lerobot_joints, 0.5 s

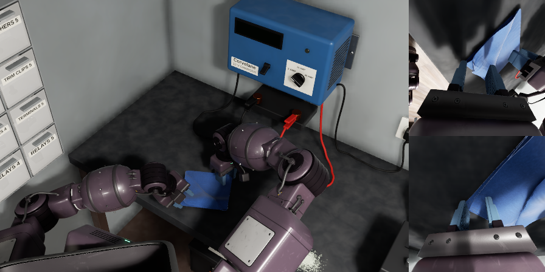R joints -23 134 40 95 118 -63 -4, 705 -383 16, 1 0 -100, -51 86 0, 34. L joints 111 19 -59 96 -119 81 122, 625 -232 39, 24 -45 -86, 40 -76 51, 40. Torso joints 91. Camera -314 -146 1198, 71 -12 -69, -17 -99 -1
{"right_j1.pos": -22.6, "right_j2.pos": 134.4, "right_j3.pos": 40.3, "right_j4.pos": 94.6, "right_j5.pos": 117.7, "right_j6.pos": -63.3, "right_j7.pos": -3.8, "right_grip.pos": 36, "left_j1.pos": 110.7, "left_j2.pos": 19.5, "left_j3.pos": -59.3, "left_j4.pos": 95.9, "left_j5.pos": -119.4, "left_j6.pos": 80.5, "left_j7.pos": 122.4, "left_grip.pos": 42, "t1.pos": 91.0}

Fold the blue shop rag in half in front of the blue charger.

{"right_j1.pos": -22.0, "right_j2.pos": 134.5, "right_j3.pos": 40.0, "right_j4.pos": 96.3, "right_j5.pos": 116.7, "right_j6.pos": -62.6, "right_j7.pos": -1.8, "right_grip.pos": 16, "left_j1.pos": 110.6, "left_j2.pos": 18.3, "left_j3.pos": -59.8, "left_j4.pos": 93.8, "left_j5.pos": -120.3, "left_j6.pos": 79.2, "left_j7.pos": 121.6, "left_grip.pos": 0, "t1.pos": 90.0}
